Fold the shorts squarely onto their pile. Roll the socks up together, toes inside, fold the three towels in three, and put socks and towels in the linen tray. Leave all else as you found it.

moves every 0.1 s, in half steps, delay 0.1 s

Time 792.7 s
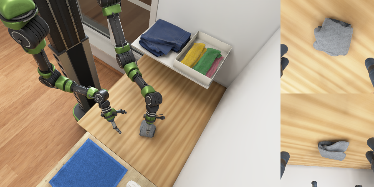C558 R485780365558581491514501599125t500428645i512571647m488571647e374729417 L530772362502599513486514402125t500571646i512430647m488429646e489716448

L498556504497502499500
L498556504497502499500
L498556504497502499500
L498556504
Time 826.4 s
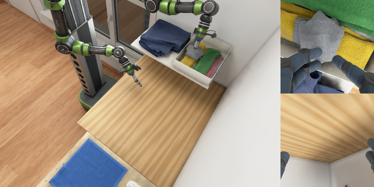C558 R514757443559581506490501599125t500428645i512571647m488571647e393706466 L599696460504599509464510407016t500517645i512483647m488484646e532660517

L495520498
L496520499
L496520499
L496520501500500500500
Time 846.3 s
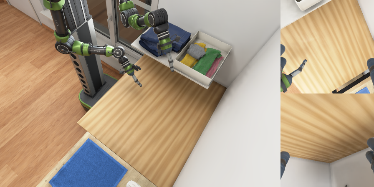C558 R513757443559581506490500599125t500428645i512571647m488571647e393706466 L548685420522597493532486406126t500575645i512426646m488425646e495681503

hold
hold
hold
hold
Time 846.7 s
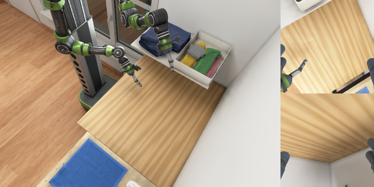C558 R513757443559581506490500599125t500428645i512571647m488571647e393706466 L548685420522597493532486406126t500575645i512426646m488425646e495681503

done
